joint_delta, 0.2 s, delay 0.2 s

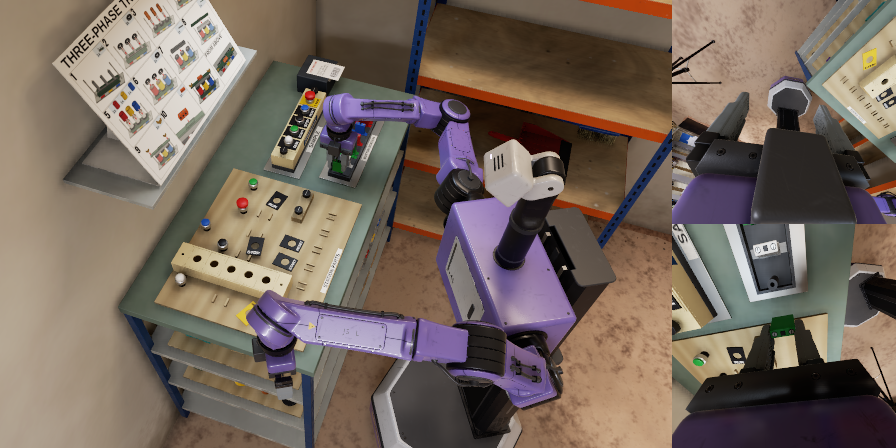R joints 109 110 87 117 -39 -134 -3, 325 -515 119, 0 1 -100, -87 49 0, 31. L joints 148 5 24 61 20 -111 55, 564 160 320, 0 0 -100, 0 -100 0, 94. Torso joints 725. Base. Camera 568 611 1397, -13 -58 -81, -98 18 3

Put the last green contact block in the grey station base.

R539575486381455456327489 L500500500499500499500500 B500500500
